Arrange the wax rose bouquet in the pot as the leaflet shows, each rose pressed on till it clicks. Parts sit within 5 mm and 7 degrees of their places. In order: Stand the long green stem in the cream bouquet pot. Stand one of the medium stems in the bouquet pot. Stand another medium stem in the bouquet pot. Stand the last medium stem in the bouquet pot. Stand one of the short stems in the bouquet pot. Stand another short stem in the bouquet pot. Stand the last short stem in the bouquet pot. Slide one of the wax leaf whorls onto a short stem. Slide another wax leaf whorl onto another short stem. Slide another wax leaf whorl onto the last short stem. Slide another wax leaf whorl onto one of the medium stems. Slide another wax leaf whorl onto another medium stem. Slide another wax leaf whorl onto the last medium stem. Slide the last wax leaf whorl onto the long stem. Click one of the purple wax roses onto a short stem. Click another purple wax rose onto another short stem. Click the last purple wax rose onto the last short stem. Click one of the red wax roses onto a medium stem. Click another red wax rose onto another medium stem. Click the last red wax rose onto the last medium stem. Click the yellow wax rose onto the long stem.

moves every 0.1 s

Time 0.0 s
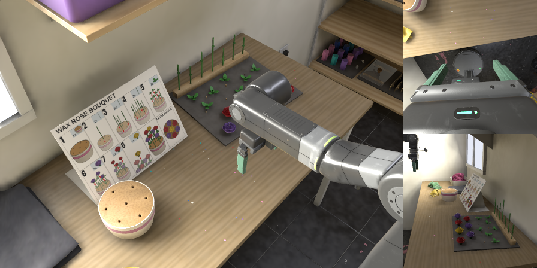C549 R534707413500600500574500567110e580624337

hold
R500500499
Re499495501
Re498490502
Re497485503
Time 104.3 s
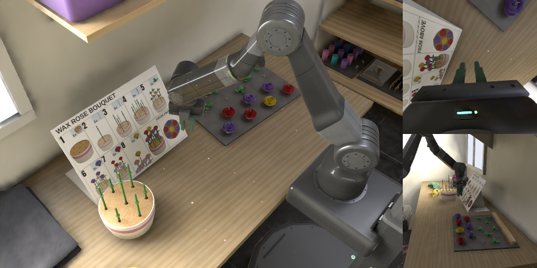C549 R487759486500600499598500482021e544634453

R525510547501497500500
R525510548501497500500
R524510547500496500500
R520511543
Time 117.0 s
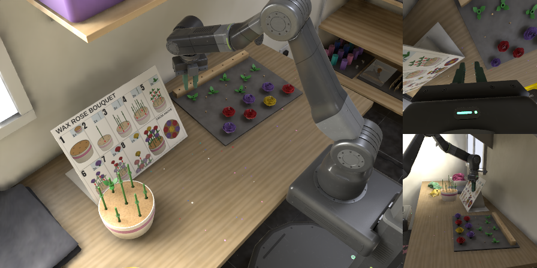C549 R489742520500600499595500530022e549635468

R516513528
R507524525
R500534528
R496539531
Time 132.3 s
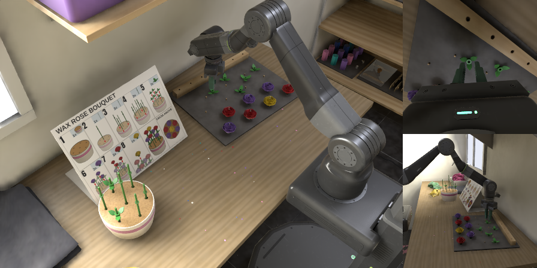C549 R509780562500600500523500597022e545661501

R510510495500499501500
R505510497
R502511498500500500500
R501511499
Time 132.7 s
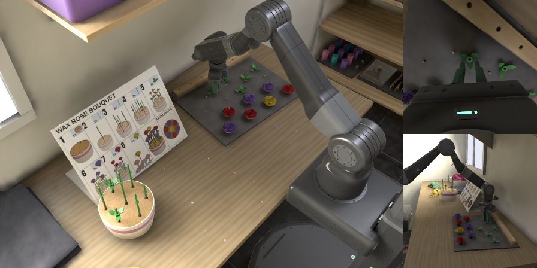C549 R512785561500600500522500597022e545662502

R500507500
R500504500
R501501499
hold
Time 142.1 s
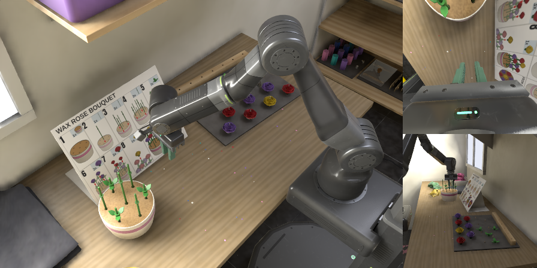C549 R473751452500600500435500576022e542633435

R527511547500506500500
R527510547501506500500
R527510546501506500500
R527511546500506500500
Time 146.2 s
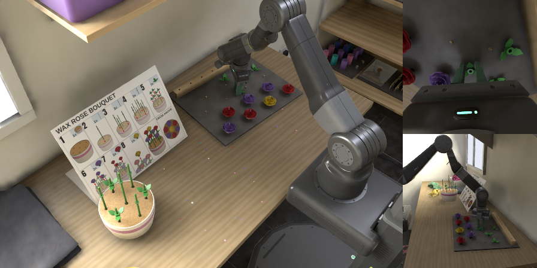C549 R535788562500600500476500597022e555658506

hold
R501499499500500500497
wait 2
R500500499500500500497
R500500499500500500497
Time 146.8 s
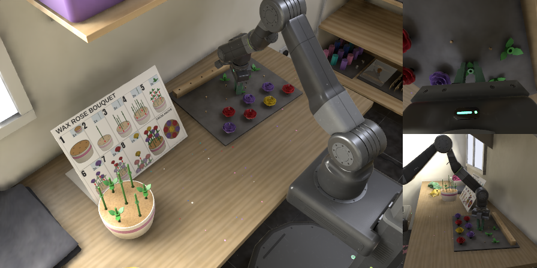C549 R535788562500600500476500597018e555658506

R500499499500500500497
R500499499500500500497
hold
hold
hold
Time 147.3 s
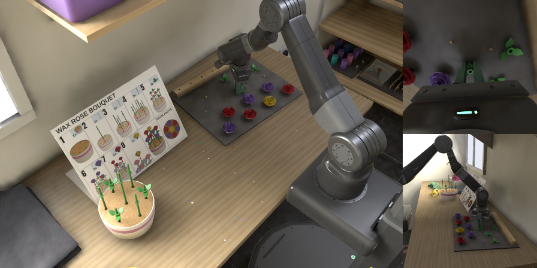C549 R535788562500600500476500597015e555658506

R500489499
R499478497
R495467489500501500500
R489463478500502500500
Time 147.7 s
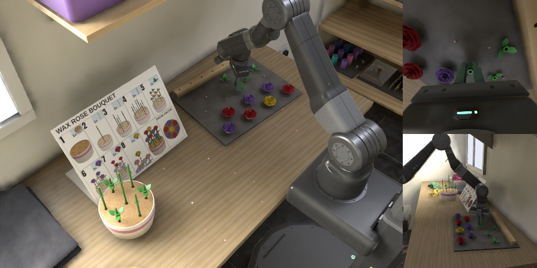C549 R534780561500600500477500597015e557652503

R482467467500502500500
R477475458500503500500
R475480454500503500500
R474481454500503500500
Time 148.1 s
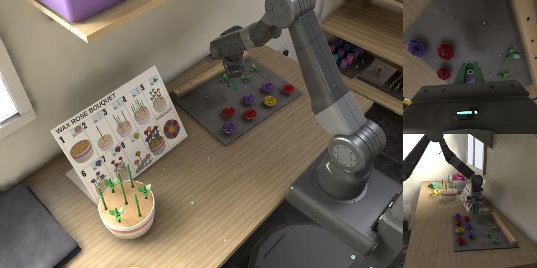C549 R524768544500600501481499598015e555642489

R474482454499504500500
R475482454499504500500
R475482454500504500500
R475482454500504500500
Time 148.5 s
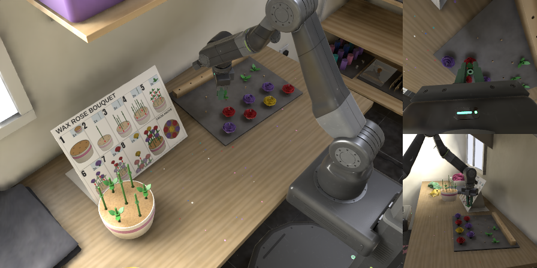C549 R513761525500600501486499599015e553635474

R475482454499504500500
R475482454499504501500
R475482454500504501500
R475482454500504500500
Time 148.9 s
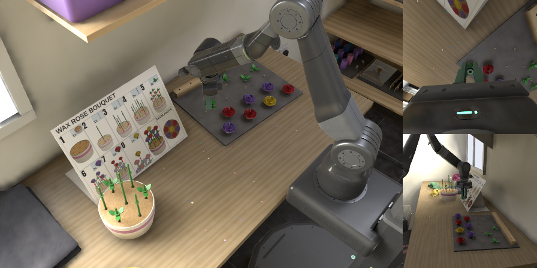C549 R502753505500600501493499600015e553630461

R475482455499504500500
R475482455499504500500
R475482455500504500500
R475482454500503501500
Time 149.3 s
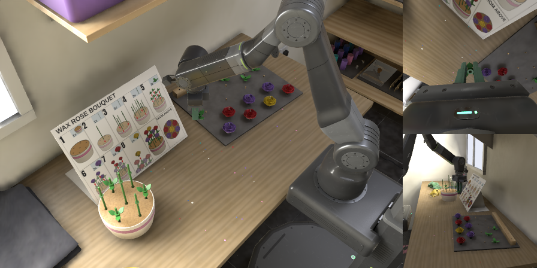C549 R491746485500600501499499600015e553628450

R476482454499503501500
R476481455499504500500
R476482455499504500500
R475482455500504500500
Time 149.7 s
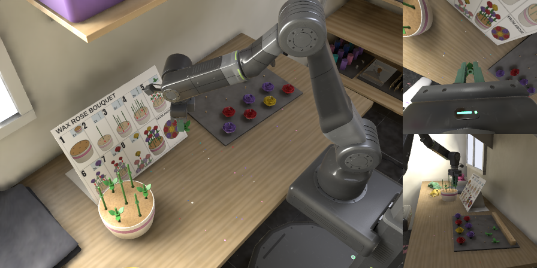C549 R480738466500600500504500600015e552627441

R475482455500504500500
R475482454499504501500
R476482455499504501500
R476482455499504500500
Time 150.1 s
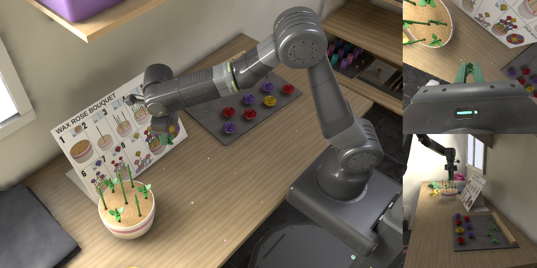C549 R469730446500600500510500599015e550628433

R476482455500504500500
R475482455500504500500
R476484455499503500500
R475488454499503501500
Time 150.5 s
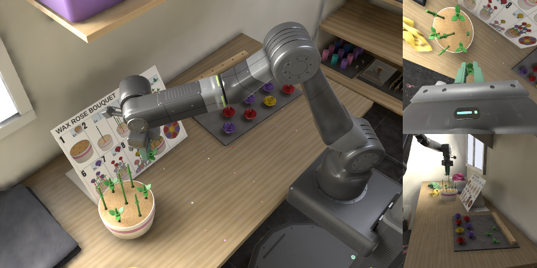C549 R457723426501600500516500599015e544632424

R476493455500504501500
R477498458500504500500
R483508468
R490517480
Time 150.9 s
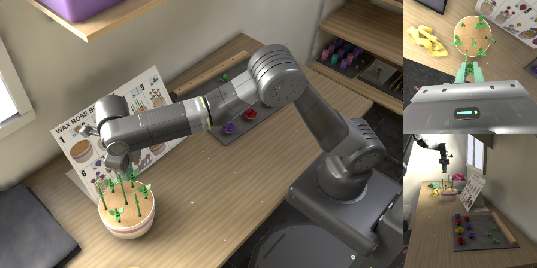C549 R448723409501600501521499598015e537640416

R496522492
R500521498
R501513500
hold
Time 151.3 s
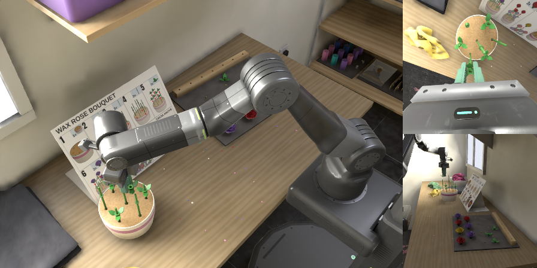C549 R446731407500600500521500598015e534643414

hold
R502499500
R502500500
R505503500
R507507500
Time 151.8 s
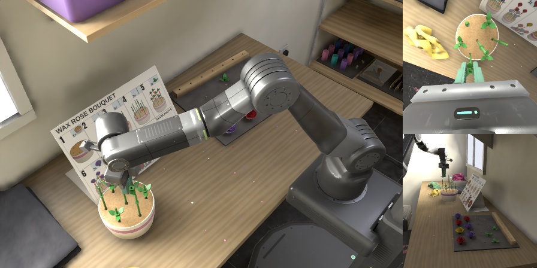C549 R447733406500600500521500598015e534643414

R506509500
R504509500
R502509500
R501509501
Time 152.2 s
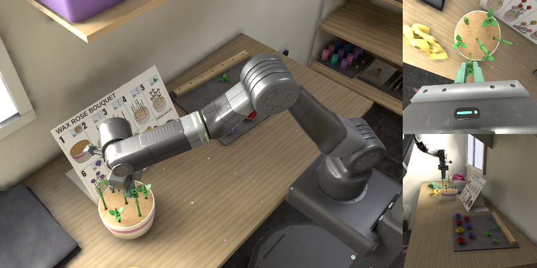C549 R448737406500600500520500598015e534643414

R501511501
R502513501
R502516500
R502517500
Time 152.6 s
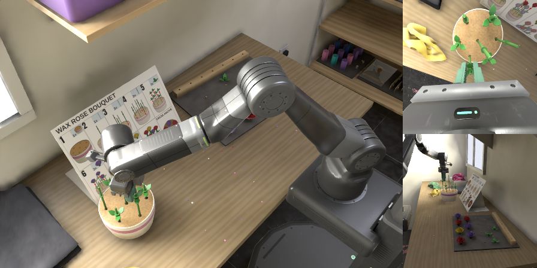C549 R448744406500600500521500598015e532645413

R501515500
R501510500
R501505500
hold
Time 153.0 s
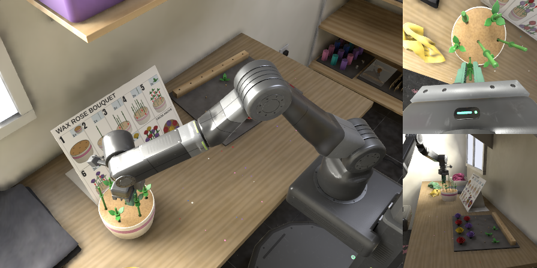C549 R448748406500600500521500598015e531646413

hold
R502499500500500500507
hold
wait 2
R501499501
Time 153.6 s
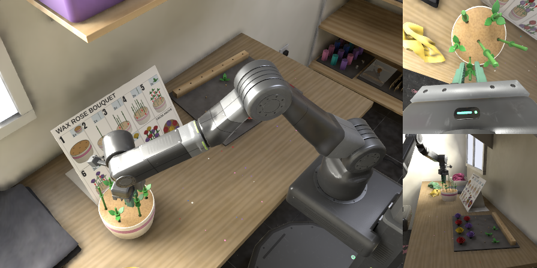C549 R448748406500600500520500598022e531646413

hold
hold
hold
hold
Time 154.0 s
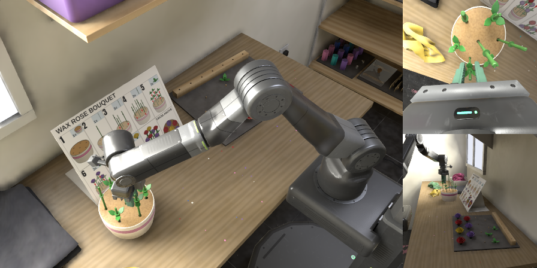C549 R448748407500600500521500598022e531646413

hold
R502499501
hold
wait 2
R502490500
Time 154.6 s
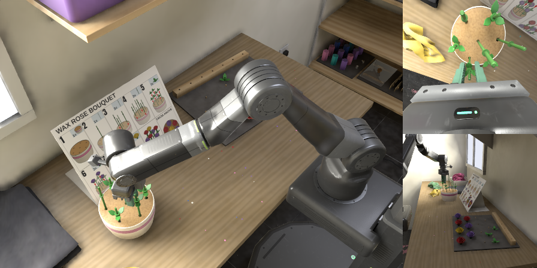C549 R449748407500600500521500598022e531646413

R502479500
R502470500
R502469502
R505477510
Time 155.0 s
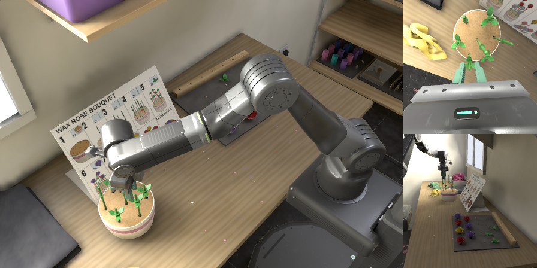C549 R449737407500600500520500598022e534642414

R510490521500501500500
R515500534
R519506543500502500500
R521509547500503500500
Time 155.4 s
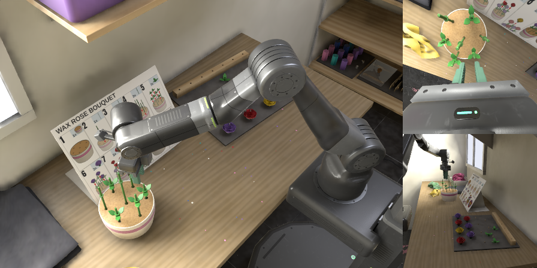C549 R454736420500600500522500598022e538637421

R521511548500503500500
R521511549500503500500
R522512549500503500500
R522512548500503500500
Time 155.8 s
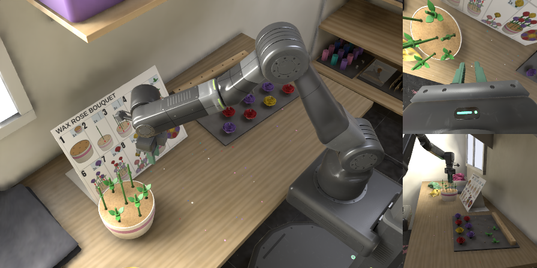C549 R463741441500600500527500596022e542634430

R522512548501503500500
R522512549501503500500
R522512549500503500500
R521511548500503500500
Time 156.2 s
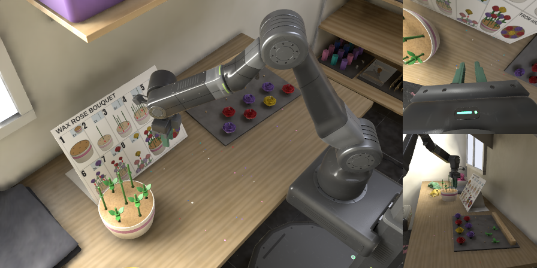C549 R472747462500600499531500595022e543633440

R521511548501503500500
R522512548501503500500
R523512548500503500500
R522512548500503500500
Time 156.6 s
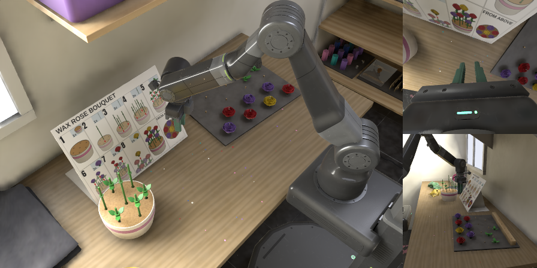C549 R481752483500600500535500594022e544634451

R522512548501503500500
R521512549501503500500
R521511548501503500500
R522512548500503500500
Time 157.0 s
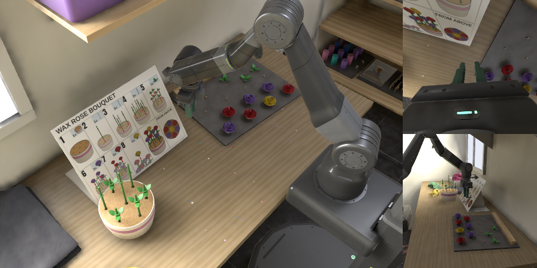C549 R489758504500600500539500592022e544636462

R522512548500503500500
R521512549501503500500
R521512548501503500500
R521512548501503501500
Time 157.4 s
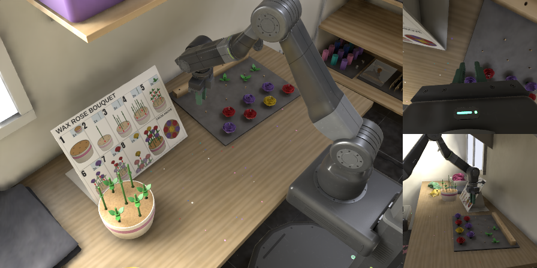C549 R498763525500600500543500590022e545641475

R522513548500503500500
R521513548500502500500
R521513547501502500500
R521513547501503500500
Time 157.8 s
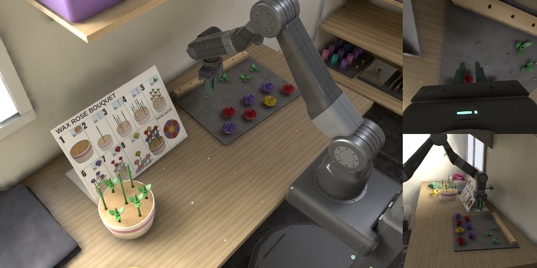C549 R507769546500600500546500589022e546648489

R521513547
R521513548500502500500
R521513547501503500500
R520513546501503500500
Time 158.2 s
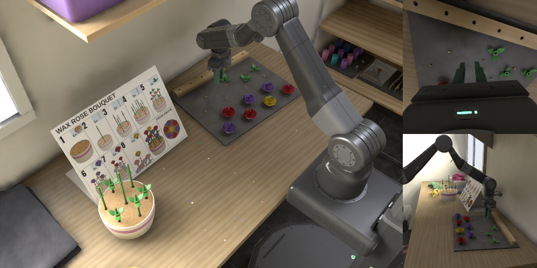C549 R515774564500600499549501587022e549658502

R519512544501502500500
R516509535500502500500
R511506523
R505502511
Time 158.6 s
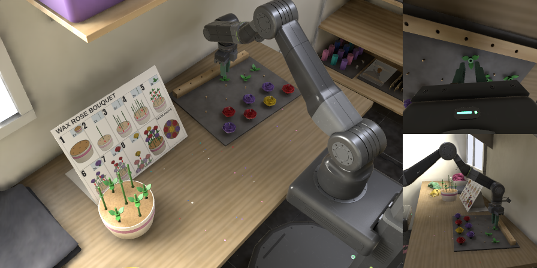C549 R522779581500600499552501585022e552668512

R502500503501500500500
hold
hold
hold
hold
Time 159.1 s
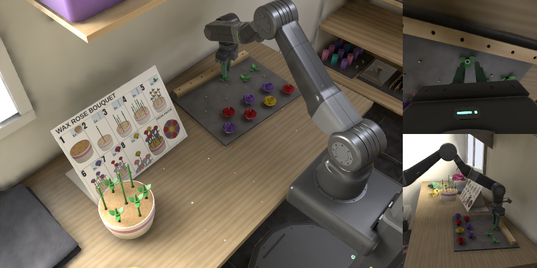C549 R523780583500600500552500585022e552668513

R499499498
R498499497
hold
hold
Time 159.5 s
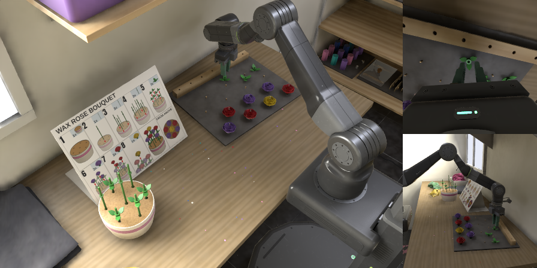C549 R522780583500600500552500585022e552668512

hold
R505504494
R508508490
R507510492
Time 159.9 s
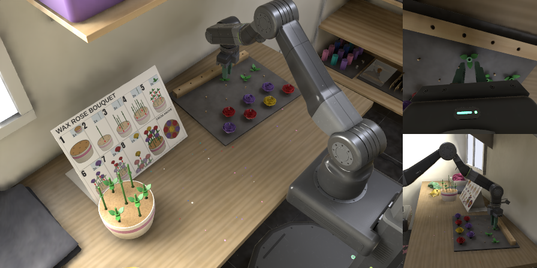C549 R524782580500600500552500585022e553667512

R504510495
R502511497
R501510498
R500507499
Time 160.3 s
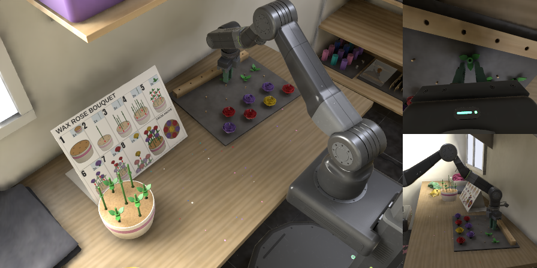C549 R525787580500600500552500585022e552669513

R500504500
hold
hold
R500499498500500500497
hold
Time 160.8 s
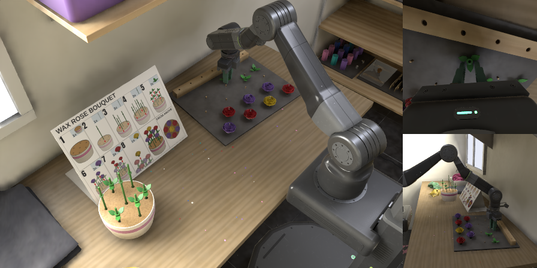C549 R525788580500600500552500585022e552670513

R500499499
R501499499500500500497
hold
R500499499500500500497
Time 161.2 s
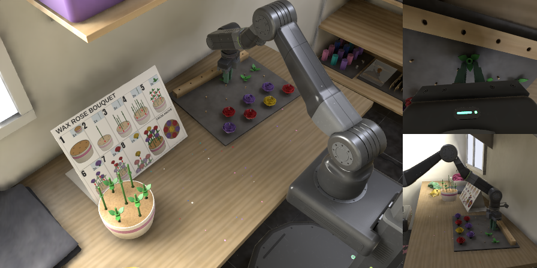C549 R525788580500600500552500585016e552670513

hold
hold
hold
hold
R500489499
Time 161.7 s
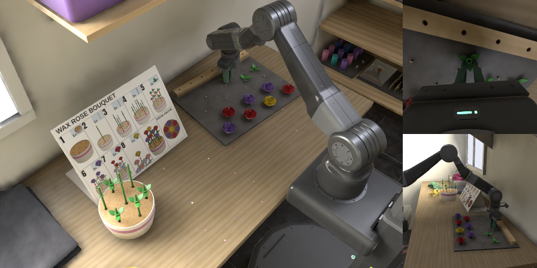C549 R525788580500600500552500585015e552670513

R499479497
R494472487501501500500
R488471476500502500500
R482470467500504500500
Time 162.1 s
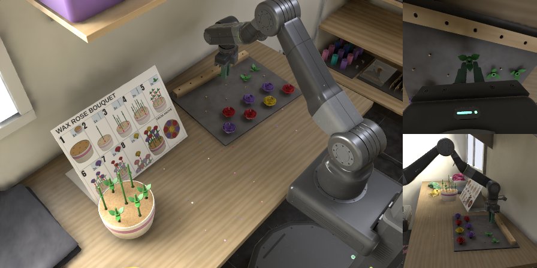C549 R521776573500600500554500584015e552662508

R479470461500505500500
R478469458500506500500
R478469458500506500500
R478470459499506500500
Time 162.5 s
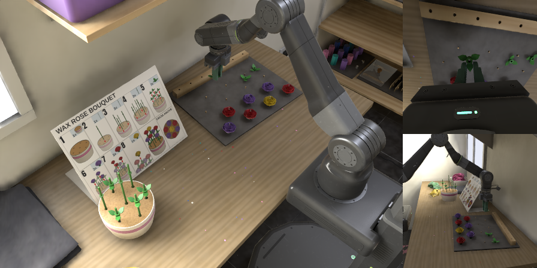C549 R511763556500600501561499579015e551649494

R478470459499505500500
R478470459500505500500
R478469458500506500500
R478470458499506500500
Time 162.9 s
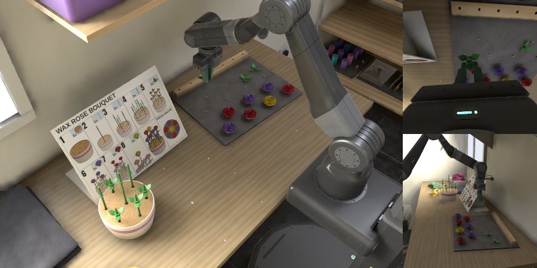C549 R503752540500600501567499574015e551640480

R477473457499506500500
R476477456500506500500
R475481454500506500500
R475487453499506500500
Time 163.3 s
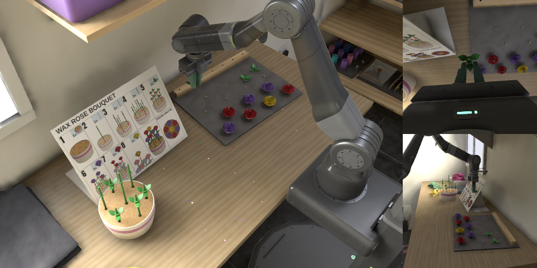C549 R491741519500600501574499567015e550634468

R474491452499506501500
R474493452500506501500
R474493451500507500500
R474494451499507500500
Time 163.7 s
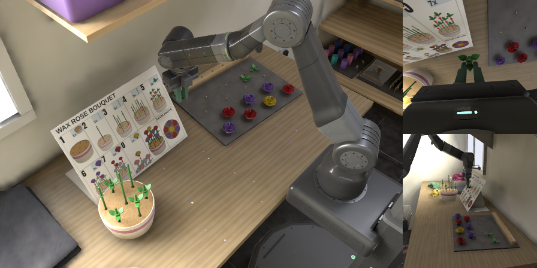C549 R479738498500600501580499559015e548632457

R474495452499507500500
R475495452500507500500
R475494452500506501500
R475493452500506501500
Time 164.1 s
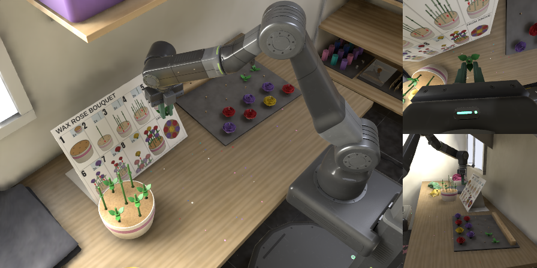C549 R468736477500600501586500551015e544633448

R475494452499507500500
R474494452499507500500
R474494452500507501500
R475494452500507501500
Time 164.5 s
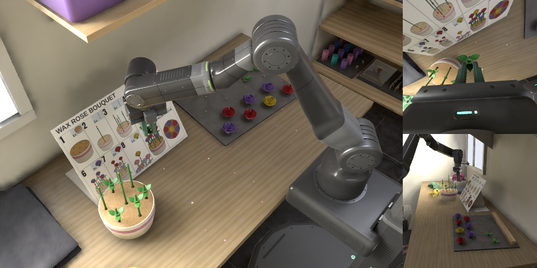C549 R456734456500600501591500542015e539636438

R475494452499506500500
R475494453499506500500
R476494455500506501500
R482495464500505501500
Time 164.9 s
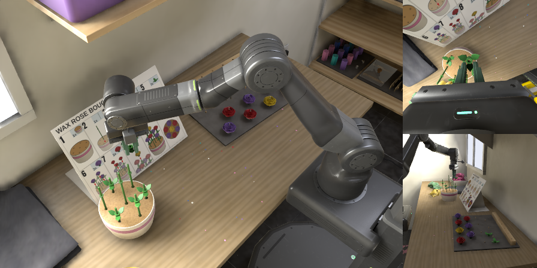C549 R446732438500600501594500534015e533641429

R488497476499504500500
R494498489
hold
R502498499500500501500
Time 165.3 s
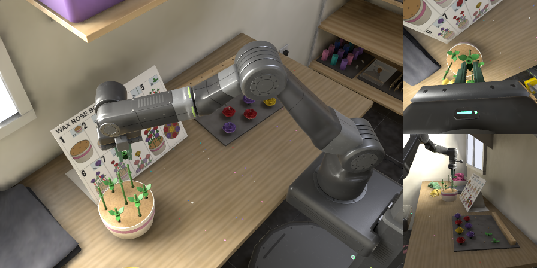C549 R443732432500600500595500531015e531644426

hold
hold
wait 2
R502499501
R503499502
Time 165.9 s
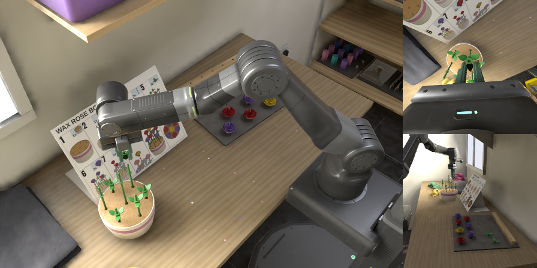C549 R443731432500600500595500531015e531643426

hold
hold
hold
R503504493
